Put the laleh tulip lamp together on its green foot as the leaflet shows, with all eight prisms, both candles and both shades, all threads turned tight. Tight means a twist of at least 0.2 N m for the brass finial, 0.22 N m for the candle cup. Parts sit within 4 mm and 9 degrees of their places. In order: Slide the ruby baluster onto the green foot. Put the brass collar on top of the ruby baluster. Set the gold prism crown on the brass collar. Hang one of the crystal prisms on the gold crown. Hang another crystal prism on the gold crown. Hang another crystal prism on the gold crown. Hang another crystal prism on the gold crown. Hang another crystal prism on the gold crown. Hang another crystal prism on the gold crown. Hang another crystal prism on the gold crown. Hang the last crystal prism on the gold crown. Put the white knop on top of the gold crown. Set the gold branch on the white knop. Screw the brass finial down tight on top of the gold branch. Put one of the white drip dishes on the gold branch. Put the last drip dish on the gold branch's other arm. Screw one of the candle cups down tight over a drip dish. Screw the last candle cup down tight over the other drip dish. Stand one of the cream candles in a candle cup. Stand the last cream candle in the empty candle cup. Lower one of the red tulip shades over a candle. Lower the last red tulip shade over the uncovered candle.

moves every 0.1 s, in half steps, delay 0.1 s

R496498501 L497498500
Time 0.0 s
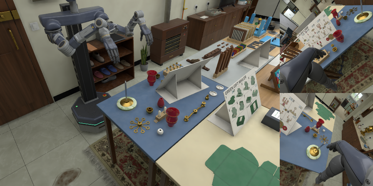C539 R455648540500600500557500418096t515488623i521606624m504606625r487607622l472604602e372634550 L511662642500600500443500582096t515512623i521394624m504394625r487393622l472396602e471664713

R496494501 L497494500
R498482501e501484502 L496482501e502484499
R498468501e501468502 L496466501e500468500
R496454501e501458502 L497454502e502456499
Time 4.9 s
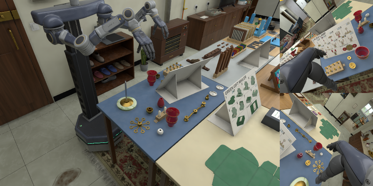C539 R509622500500600499575500434096t515488623i521606624m504606625r487607622l472604602e428609492 L539636613500600501425500566096t515512623i521394624m504394625r487393622l472396602e488637669

E494564
E494563
R510500498 E496542
hold
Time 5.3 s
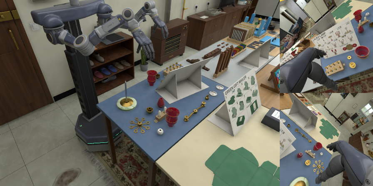C539 R509622500500600499575500434096t515488623i521606624m504606625r487607622l472604602e428610492 L539636613501600501425500566096t515512623i521394624m504394625r487393622l472396602e488637669

hold
L503500497
hold
hold
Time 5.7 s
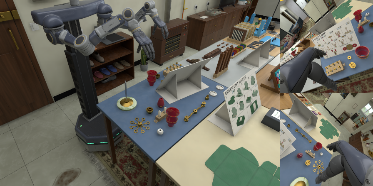C539 R509622500500600499575500434096t515488623i521606624m504606625r487607622l472604602e428610492 L539636613501600501425500566096t515512623i521394624m504394625r487393622l472396602e488637669

hold
R491506484 L503504472497494503500
R471512469 L502506446494486505500
R450518452 L503510420490480507500
R436522441 L502512401487476510500
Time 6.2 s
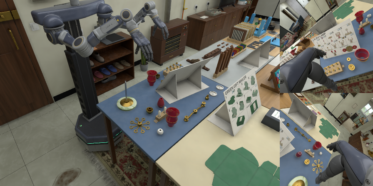C539 R505623498500600499575499434096t515488623i521606624m504606625r487607622l472604602e425612488 L539637608499600499421500562096t515512623i521394624m504394625r487393622l472396602e490637667

R429524435e422526438 L500512393486474508500e514502483
R430524437e417524443 L502512392485474507500e515500480
R429524440e417526452 L503512394485474507500e516502473
R429524440e414528460 L501514394484472507500e518502466
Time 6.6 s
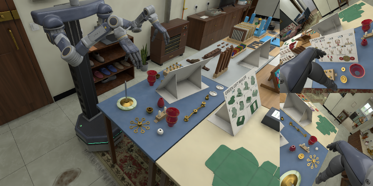C539 R489628484500600499575499434096t515488623i521606624m504606625r487607622l472604602e410620477 L538639585494599489411500546096t515512623i521394624m504394625r487393622l472396602e499637656

R428524438e412528465 L500514393484472507500e517504464
R428524436e408528471 L500512393485474505500e517502460
R429524435e406526476 L500512393484474503500e515500456
R430524437 L499514391484472503500e515500450
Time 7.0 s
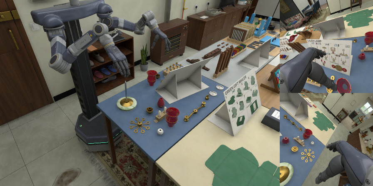C539 R472633471500600499575499434096t515488623i521606624m504606625r487607622l472604602e393628470 L538642562493597477404500526096t515512623i521394624m504394625r487393622l472396602e506637641

R430524437 L499514391484472503500e512500444
R434524440 L502512392484474503500e510498443
R446518452 L500514393483474501500e505496438
R462512464500500500500 L499516391482472499500e500500436
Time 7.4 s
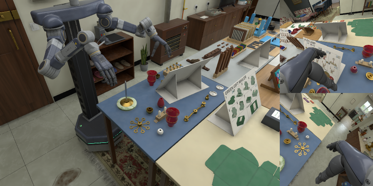C539 R455638458500600499575500434096t515488623i521606624m504606625r487607622l472604602e377635469 L537645538497593464400499506096t515512623i521394624m504394625r487393622l472396602e509637623

R484508479 L501520394484474498500e496500436
L502524401487476499500e493500440
L502526420488480499500e492502458
L503526442490484498500e493506479
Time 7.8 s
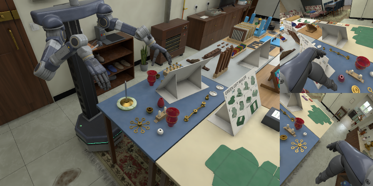C539 R449640453500600499575499434096t515488623i521606624m504606625r487607622l472604602e372637469 L536648516506589454401499486096t515512623i521394624m504394625r487393622l472396602e508636603

L503518468
hold
hold
hold
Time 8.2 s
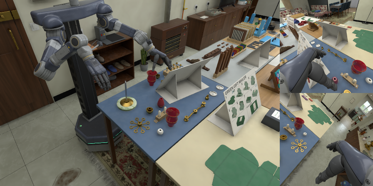C539 R449640453500600499575500434096t515488623i521606624m504606625r487607622l472604602e372637469 L536652509511587451402500479096t515512623i521394624m504394625r487393622l472396602e506637597

hold
Lr500502500
Li501500500m501500500r500520501l501508504
Li502500500r501552487l503537506
R505500498 Li502500500m502500500r502563457l507561486
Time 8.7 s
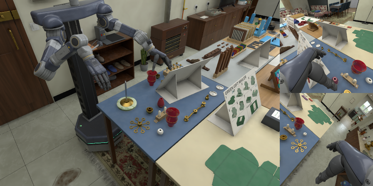C539 R449640453500600499575500434096t515488623i521606624m504606625r487607622l472604602e372637469 L536652509511587451402500479096t515512623i521394624m504394625r488399622l472397603e506637597

Lr502543447l506555457
Lr502515460l504527453
Lr501501486l501504471
Lr500500498l500499493
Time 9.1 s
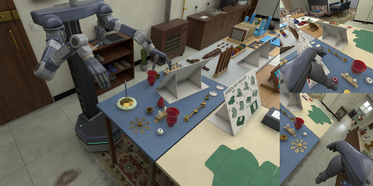C539 R449640453500600499575500434096t515488623i521606624m504606625r487607622l472604602e372637469 L536652509511587451402500479096t515512623i523394624m506394625r490460571l479462569e506637597

L504506494t500496501i501507501m500504500r500500497l501499497
L505526491t500488501i501515501m500512500l500500498
L505550491t500489501i500514501m500512500
L507568490t500487500i500510500m500512500
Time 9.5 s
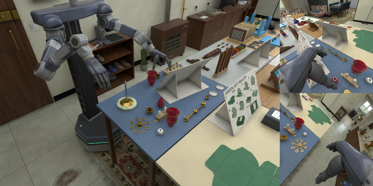C539 R449640453500600499575500434096t515488623i521606624m504606625r487607622l472604602e372637469 L536654509511587451402500479092t515508624i524402626m506398625r490460567l479461560e506638597

L507576490t500495500m500505500e494534536
L507580490t500494500i500503500m500505500e492534536
L507582490t500494500i500502500e490536535
L507582490t500484500i499506500m500507499r500499498l500499498e489536534
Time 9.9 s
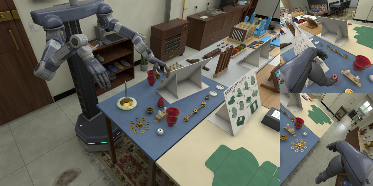C539 R449640453500600499575500434096t515488623i521606624m504606625r487607622l472604602e372637469 L536669508511587451402500479070t515496624i524412626m506410625r490460566l479461559e503645599

L507582490t501475498i499512500m500512499r500500497l501500497e486538533
L506582489t500503500i500499500m500500501r500500501l500500501e486536533
L506582489m500496501r500500502l500500502e485534531
L507584490l500500502e485532531
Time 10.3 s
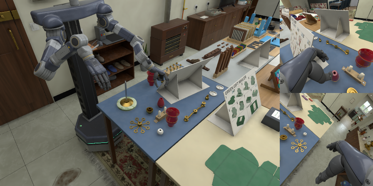C539 R449640453500600499575500434096t515488623i521606624m504606625r487607622l472604602e372637469 L537686507510586451402500479043t516478624i523420626m506419625r490460564l479461558e500651599

L511586491e486530528
L513588490503498501500i500499500e485530524
L516590491e484528518
L523586488e487522510
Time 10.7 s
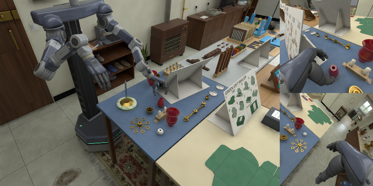C539 R449640454500600499575499434096t515488623i521606624m504606625r487607622l472604602e372637469 L537703506510586451402499479065t515493624i524413626m506413626r490460566l479461560e496655597

L528584485504496500500e487516501
L534580489506492499500e488512499
L542574496508492499500
L541558508508492499500
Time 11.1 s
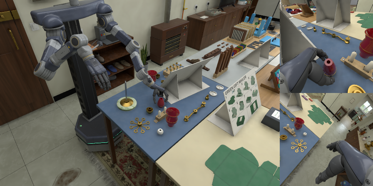C539 R449640453500600499575500434096t515488623i521606624m504606625r487607622l472604602e372637469 L538717501510586450402499479065t515493624i524413626m506413626r490460566l479461560e491656589

L539540518
hold
hold
L537530525t500496500i500503500m500504500
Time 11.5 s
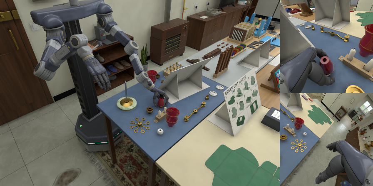C539 R449640453500600499575500434096t515488623i521606624m504606625r487607622l472604602e372637469 L539720499511586450402500479065t515493624i524413626m506413626r490460566l479461560e489656585

L536530526t500488500i500511500m500512500
Lt500488500i500511500m500512500
L533530520t500489500i500511500m500512500
Lt500503500m500501500
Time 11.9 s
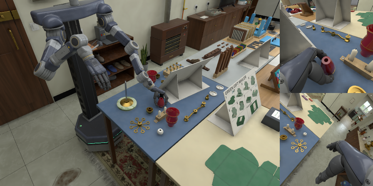C539 R449640453500600499575500434096t515488623i521606624m504606625r487607622l472604602e372637469 L539720500511586451402500478049t515486625i524422626m506422626r490460566l479461560e489656586

L535530519t500497499i500502499m500503498
Lt500488498i499505499m500507497r500500497l500500498
Lt501478496i499507498m500510497l501500497
L535526519t501477496i499509498m500510497r500500497
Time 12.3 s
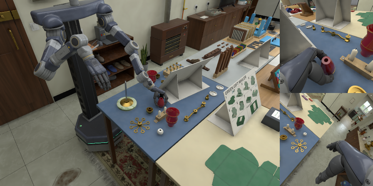C539 R449640453500600499575500434096t515488623i521606624m504606625r487607622l472604602e372637469 L539720500511586451402500478047t515486624i524425625m506424625r490460565l479461559e489656586

L532520518t502477496i499511498m500512497r500500497l501499497
L529500516506496499500r500500497
L520474511504502500500r500500497l500500498
L493448508503510501500r500500497l500500498e535508583
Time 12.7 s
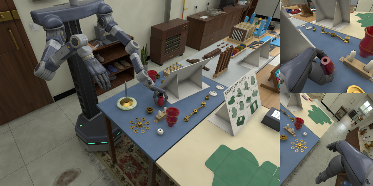C539 R449640453500600499575500434096t515488623i521606624m504606625r487607622l472604602e372637469 L539716500510586451402500480046t515485624i524425625m506424625r490460561l479460555e490656588

L460430503503518501500e533508588
L435422501501524502500r500499497l500499498e525510585
L426420500501526502500e518508575
L422424502500526500500e515504563
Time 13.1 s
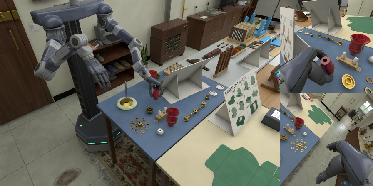C539 R449640454500600499575500434096t515488623i521606624m504606625r487607622l472604602e372637469 L527699502503586450400500494046t515485624i524425625m506424625r490460558l479460553e496656598

L422428502500526500500r499499499l500499499e512500552
L421430500501526502500e512496541
L419430501501524502500e513490529
L420428503501524502500t503477496r500499499l500499499e513486520
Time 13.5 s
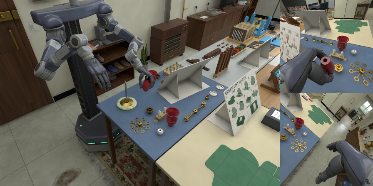C539 R449640453500600499575500434096t515488623i521606624m504606625r487607622l472604602e372637469 L509682503494586450401500512046t515485624i524425625m506424625r490459557l478459552e499654604

L420428503501526502500e513482510
L419430501501526502500e515478500
L418436502501526502500e513478490
L422452502501522502500e509482485
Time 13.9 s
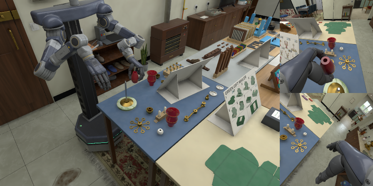C539 R449640453500600499575500434096t515488623i521606624m504606625r487607622l472604602e372637469 L490666505485586452405500530046t515485624i524425625m506424625r490458556l478458551e501650604

L432474500501518502500e501490482
L455502498500514500500e498500496
L479524498500510500500e497508508
L494522496
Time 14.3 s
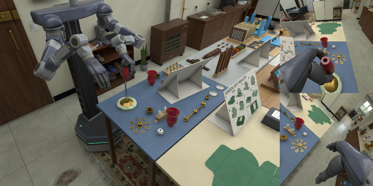C539 R449640453500600499575500434096t515488623i521606624m504606625r487607622l472604602e372637469 L477662506479586454409500541046t515485624i524425625m506424625r490458556l478458551e502649602

L500510496501502502500
hold
hold
hold
hold
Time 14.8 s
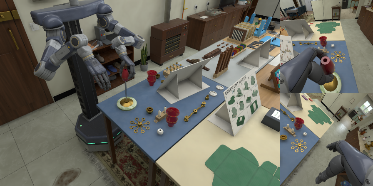C539 R449640453500600499575500434096t515488623i521606624m504606625r487607622l472604602e372637469 L477664506478586454409499542046t515485624i524425625m506424625r490458556l478458551e501650603

L502502495
L504504494
L504504494
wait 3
L500506496502500499500
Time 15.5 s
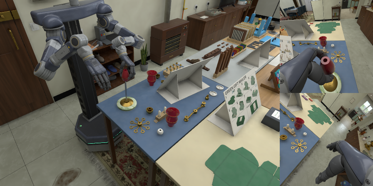C539 R449640453500600499575500434096t515488623i521606624m504606625r487607622l472604602e372637469 L477664506478586454409499542046t515485624i524425625m506424625r490458556l478458551e501650603

L498508495504500498500
L498510495504500498500
L498510496504502498500
L500510496
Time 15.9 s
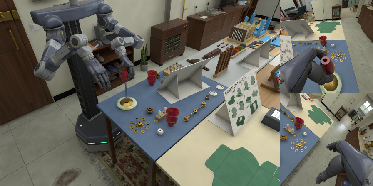C539 R449640453500600499575500434096t515488623i521606624m504606625r487607622l472604602e372637469 L476666505479587456409500542046t515485624i524425625m506424625r490458556l478458551e501650601

L501512497
L501512497
L503512497
L502512495
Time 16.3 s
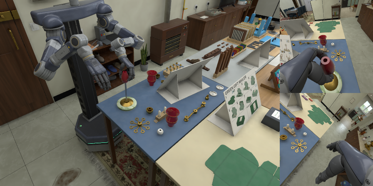C539 R449640453500600499575500434096t515488623i521606624m504606625r487607622l472604602e372637469 L476668505479588457410500543046t515485624i524425625m506424625r490458556l478458551e501651602

L502512495
L501512497
L503512497
L503512497
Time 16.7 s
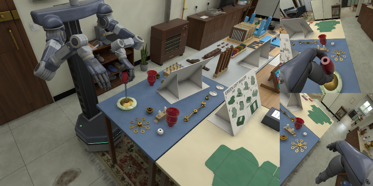C539 R449640453500600499575500434096t515488623i521606624m504606625r487607622l472604602e372637469 L476670505479588457410500543046t515485624i524425625m506424625r490458556l478458551e500652602

L501512497
hold
hold
L502526495e500504509
